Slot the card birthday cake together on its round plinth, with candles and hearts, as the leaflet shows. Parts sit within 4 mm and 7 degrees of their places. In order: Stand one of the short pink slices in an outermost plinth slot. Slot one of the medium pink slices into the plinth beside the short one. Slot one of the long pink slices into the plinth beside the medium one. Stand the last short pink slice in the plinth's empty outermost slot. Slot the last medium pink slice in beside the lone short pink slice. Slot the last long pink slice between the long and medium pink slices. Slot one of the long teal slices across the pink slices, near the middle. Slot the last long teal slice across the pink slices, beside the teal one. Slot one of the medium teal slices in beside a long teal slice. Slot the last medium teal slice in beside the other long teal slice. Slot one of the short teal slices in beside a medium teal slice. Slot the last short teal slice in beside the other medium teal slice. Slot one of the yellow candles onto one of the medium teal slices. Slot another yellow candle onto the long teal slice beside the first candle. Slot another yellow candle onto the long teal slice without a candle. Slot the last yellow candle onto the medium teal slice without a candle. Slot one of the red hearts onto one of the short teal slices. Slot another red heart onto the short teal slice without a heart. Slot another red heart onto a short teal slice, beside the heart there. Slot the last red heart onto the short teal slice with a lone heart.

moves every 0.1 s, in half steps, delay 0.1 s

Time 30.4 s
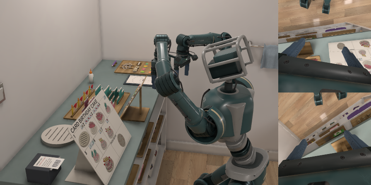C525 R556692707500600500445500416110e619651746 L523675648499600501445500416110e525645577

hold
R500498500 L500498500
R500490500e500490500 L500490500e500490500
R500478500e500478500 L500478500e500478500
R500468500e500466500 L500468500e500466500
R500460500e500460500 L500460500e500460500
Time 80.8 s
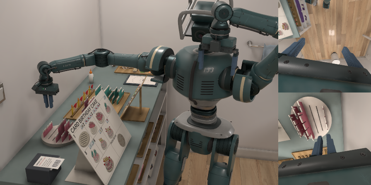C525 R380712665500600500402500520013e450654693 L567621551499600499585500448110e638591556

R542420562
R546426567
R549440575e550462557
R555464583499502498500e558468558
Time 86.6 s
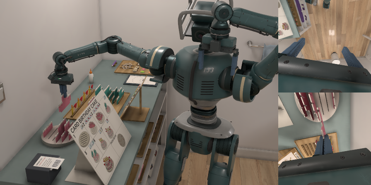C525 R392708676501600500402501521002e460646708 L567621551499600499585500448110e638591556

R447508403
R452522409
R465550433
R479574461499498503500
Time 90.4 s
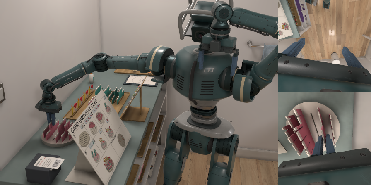C525 R382735655500600499402500520013e447660687 L567621551499600499585500448110e638591556

hold
R500488500
R501468502
R503442507
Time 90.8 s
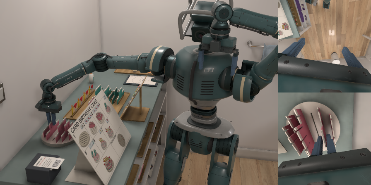C525 R382735655500600499402500520013e447660687 L567621551499600499585500448110e638591556

R510420513
R518410527
R530412544
R536418554
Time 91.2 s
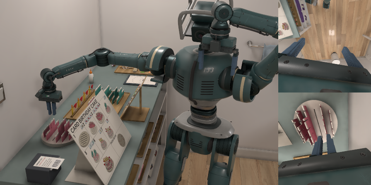C525 R384719658499600499402500520013e450654694 L567621551499600500585500448110e638591556

R537420556499502498500
R538422558
R540424559
R544432566e547474549
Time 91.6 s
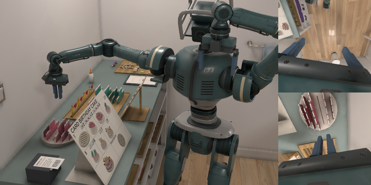C525 R392701671500600499402500521013e458645706 L567621551499600500585500448110e638591556

R548444571501500497500e551478548
R553468577e561478550
R555494583e567478550
R554522581e567484545
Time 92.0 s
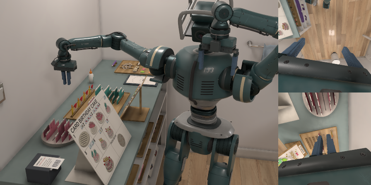C525 R402689686500600500402500521013e470639717 L567621551499600500585500448110e638591556

R550546576500502500500e562494539
R544562568e555502533
R542572562e546508526
R540578559e542508521
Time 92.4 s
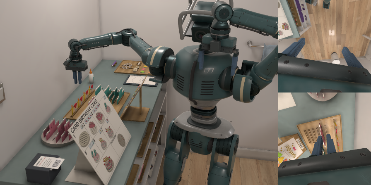C525 R414700704500600500402500522013e487638728 L567621551499600499585500448110e638591556

R539580560e536512517
R537578556e530516515
R535576552502500499500e525520513
R525568539e515522509
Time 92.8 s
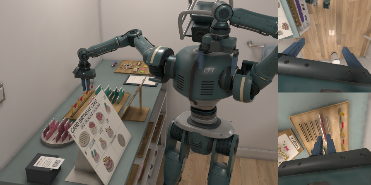C525 R421715715500600500402500522013e492641730 L567621551499600500585501448110e638591556

R513554520
R505536507
R503522501
R500510500
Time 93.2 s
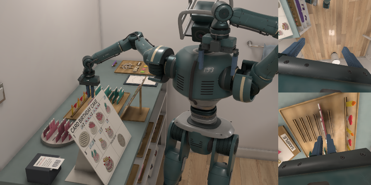C525 R424727720500600500402500522013e494644731 L567621551499600499585500448110e638591556

hold
hold
R500502500
R500510500498502501500
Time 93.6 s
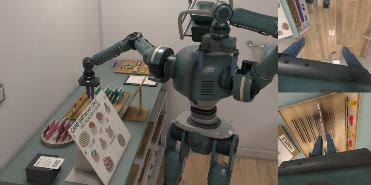C525 R424729720500600500402500522013e493645731 L567621551499600499585501448110e638591556

R500518500
R500526500
R500530500
R500526500
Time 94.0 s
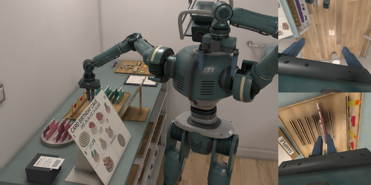C525 R424733721500600500403500523013e492646731 L567621551499600499585501448110e638591556

R500516500
R500508500
hold
hold
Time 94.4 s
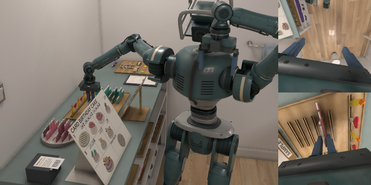C525 R424736720500600500403500523013e491647731 L567621551499600499585501448110e638591556

R500500500500500500487
hold
hold
hold
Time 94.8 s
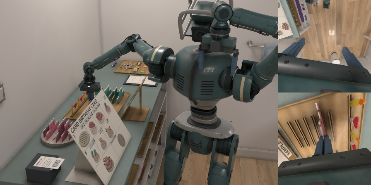C525 R424736720500600500403500523003e491647731 L567621551499600499585500448110e638591556

hold
hold
R500484500
R500464500
R500438500e522482506
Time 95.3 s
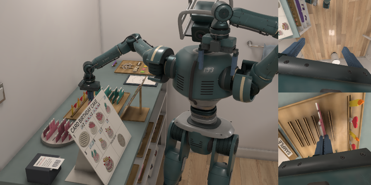C525 R424734721500600500403500523002e492647731 L567621551499600499585500448110e638591556

R499418498
R497404497
R491402484
R474426455e483478490
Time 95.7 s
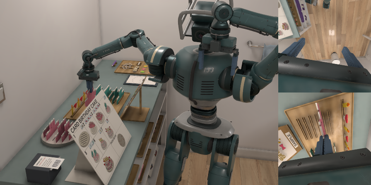C525 R424713719500600500403500523002e496639731 L567621551499600499585500448110e638591556

R459458424e454498483
R447484407
R446496404500498500500
R447500401
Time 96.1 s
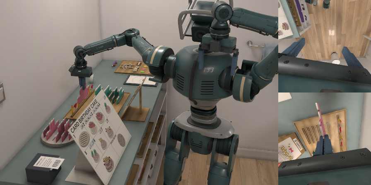C525 R415707704500600500403500522002e488639728 L567621551499600499585500448110e638591556

R447500401e428518459
R445502402e431526456
R446500404
R446500404498498501500
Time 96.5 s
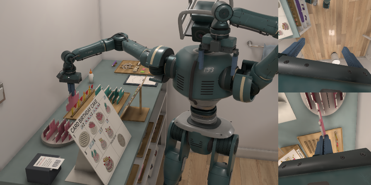C525 R404707682501600500402501522002e472642719 L567621551499600499585500448110e638591556

R446502404
R447508403
R451520410
R463550435
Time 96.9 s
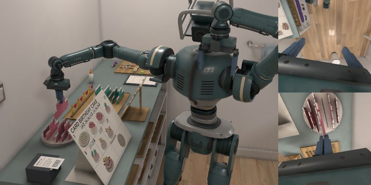C525 R391709659501600499402501521002e454650701 L567621551499600499585500448110e639591556

R479574461501498502500
R491574484
R497556497
R501534502
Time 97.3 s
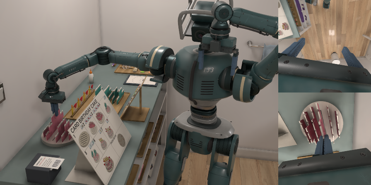C525 R388724654500600499402501520002e450654694 L567621551499600499585501448110e638591556

R501518502
R500510500
R500508500
R500506500
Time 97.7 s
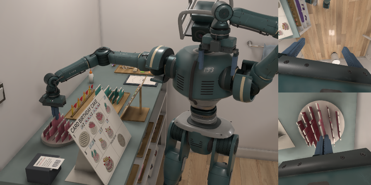C525 R388727654500600499402500520002e450654694 L567621551499600499585501448110e638591556

hold
hold
hold
R503510501
R503520501
